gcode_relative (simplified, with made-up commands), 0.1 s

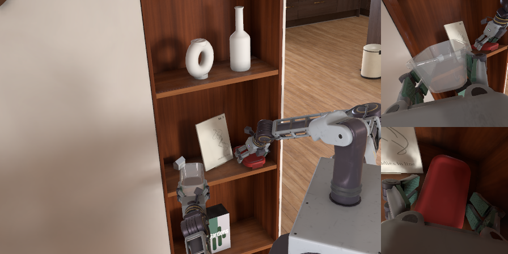R 503 -751 27, 44 -43 -79, -71 -71 0, 107. L 584 -336 102, 45 -89 0, -89 -45 1, 78. Camera -48 866 1024, 41 -80 -44, -90 -43 -7

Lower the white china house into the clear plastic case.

T1 G91 G1 X-1.4 Y1.4 Z5.4
T2 G91 G1 X0.0 Y0.0 Z0.0 A0.0 B0.0 C0.0 S67.1
